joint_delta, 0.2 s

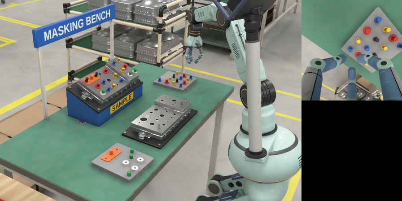R joints 38 25 78 7 69 -52, 428 -330 138, -1 1 -100, 98 19 -1, 26, tips 0 -21 147, 18 11 146, -18 11 146. Torso joints 169. Base. Camera -379 1573 949, 43 -77 -46, -86 -51 4

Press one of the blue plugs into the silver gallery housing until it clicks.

R501539500503462568501t500500500i500500500m500500500 B500500500
